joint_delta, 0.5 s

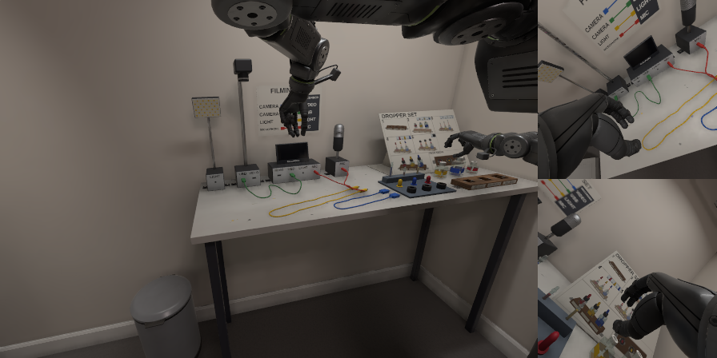R joints -23 6 0 124 0 -17 0, 462 -214 965, 72 -5 -69, 69 11 71, 30, tips 12 18 104, 20 61 105, 5 61 105, -8 33 56, -18 33 50. L joints 71 100 -78 135 65 -69 60, 364 384 1073, -18 -7 -98, -92 -33 20, 26, tips 13 -20 104, 20 -59 105, 5 -59 105, -9 -34 56, -18 -33 50. Torso joints 829. Base. Camera -267 538 1164, 94 -9 -33, -11 -99 -4

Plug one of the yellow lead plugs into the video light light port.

R500498499501498499499500t500500500i500500500m500500500r500500500l500500500 L500502499499501503498500 B513408457
